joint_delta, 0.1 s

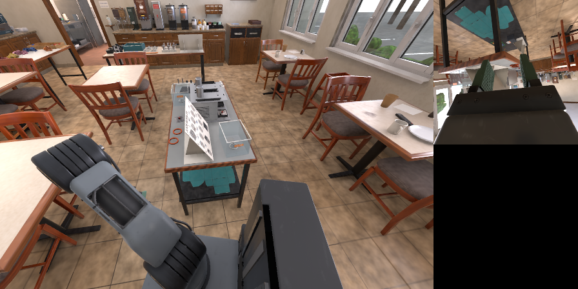R joints 25 41 123 -92 36 154, 383 -270 818, -2 -64 -77, 100 -3 0, 50. Torso joints 497. Base. Head -83 43. Camera -51 84 1530, 9 -73 -68, -99 -12 0

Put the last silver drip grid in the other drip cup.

R501500499500500499500 B554498450
